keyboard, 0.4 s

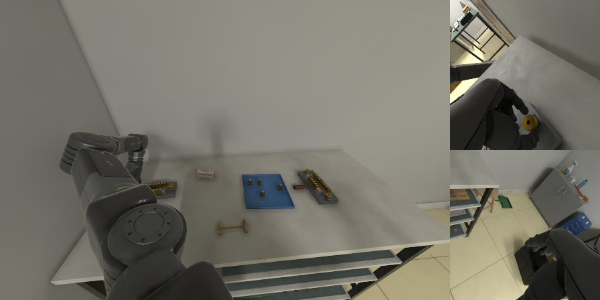R 481 263 -230, 1 100 0, 82 -1 57, 96, tips 15 -12 123, 21 106 124, 4 106 125, -13 107 122, -28 104 102. L -436 528 495, -1 100 0, 12 0 99, 17, tips 15 -25 124, 15 -70 125, 6 -43 74, -10 -40 66, -21 -39 59. Base. Head 56 32. Camera 575, -1 54 84, 100 2 0

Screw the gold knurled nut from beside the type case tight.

L> a1 r1 e4 x10 thumb 0 -3 0 index 0 4 0
